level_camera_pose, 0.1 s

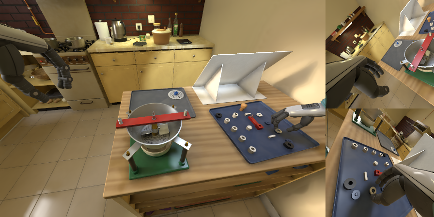R 525 398 317, 1 100 0, -85 1 53, 30, tips 15 24 124, 23 69 125, 6 69 125. L -235 136 211, 1 100 0, -17 0 -99, 35, tips 15 -22 124, 24 -72 125, 6 -72 125. Base. Camera 1300, 0 67 74, 100 0 0
R631600329501600500415501553030t500500500i500500500m500500500 L441534303501600500483500401035t500500500i500500500m500500500 B500500500

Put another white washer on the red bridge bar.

R631604329501600500415501553030
